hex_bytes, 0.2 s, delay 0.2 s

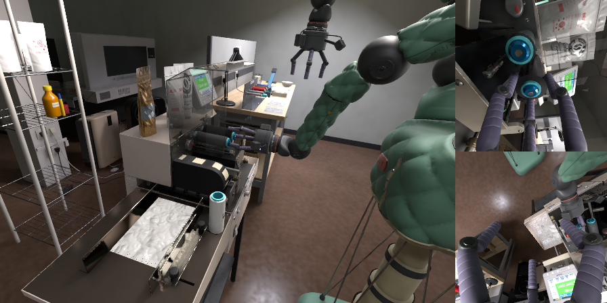R 288 94 852, 0 100 0, -31 0 -95, 102. L 40 315 790, -94 3 34, -12 -96 -25, 51. Camera 1394, 4 43 90, 100 -8 0

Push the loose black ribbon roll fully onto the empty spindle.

8158077FA80080080000080B8067F3800800800632
